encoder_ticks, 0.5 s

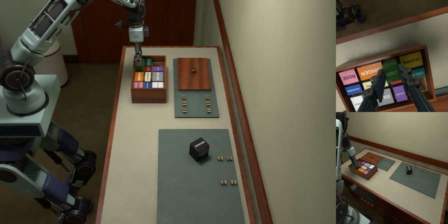R joints -25 45 31 91 -28 52 66, 416 391 138, 1 0 -100, 1 100 0, 31. Torso joints 369. Base. Camera 528 -906 1077, 1 71 -71, 100 -1 1
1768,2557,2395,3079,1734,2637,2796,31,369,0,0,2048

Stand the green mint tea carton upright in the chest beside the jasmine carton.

1763,2567,2388,3081,1729,2624,2800,19,369,0,0,2048
